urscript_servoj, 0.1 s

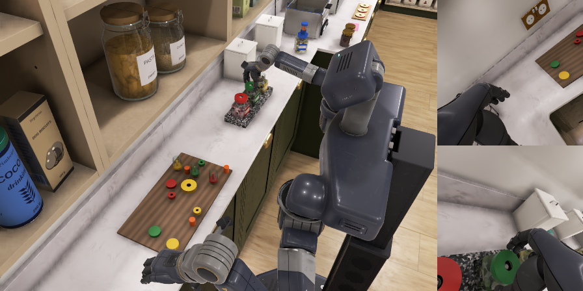R joints 77 81 -77 74 55 -70 38, 520 -572 130, 0 0 -100, 76 -65 0, 66, tips 15 7 124, 24 87 126, 6 87 125, -10 40 65, -22 40 59. L joints 103 71 -39 110 88 -107 -2, 299 456 259, 0 0 -100, -100 0 0, 96, tips 15 12 123, 21 -106 124, 4 -106 125, -13 -107 122, -28 -104 102. Torso joints 626. Base. Camera 37 760 1047, 32 -66 -68, -90 -44 0
servoj([1.3431, 1.4065, -1.3435, 1.2923, 0.9635, -1.2178, 0.6577]) # right
rq_move(81) # right
set_thumb([0.015, 0.007, 0.124]) # right
set_index([0.024, 0.087, 0.126]) # right
set_middle([0.006, 0.087, 0.125]) # right
set_ring([-0.010, 0.040, 0.065]) # right
set_little([-0.022, 0.040, 0.059]) # right
servoj([1.7951, 1.2429, -0.6784, 1.9230, 1.5347, -1.8600, -0.0436]) # left
rq_move(0) # left
set_thumb([0.015, 0.012, 0.123]) # left
set_index([0.021, -0.106, 0.124]) # left
set_middle([0.004, -0.106, 0.125]) # left
set_ring([-0.013, -0.107, 0.122]) # left
set_little([-0.028, -0.104, 0.102]) # left
set_torso([0.626])
set_base([0.000, 0.000, 0.0000])

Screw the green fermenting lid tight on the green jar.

servoj([1.3486, 1.4026, -1.3392, 1.2917, 0.9732, -1.2092, 0.6313]) # right
rq_move(103) # right
set_thumb([0.015, 0.012, 0.124]) # right
set_index([0.024, 0.083, 0.126]) # right
set_middle([0.006, 0.082, 0.125]) # right
set_little([-0.021, 0.040, 0.059]) # right
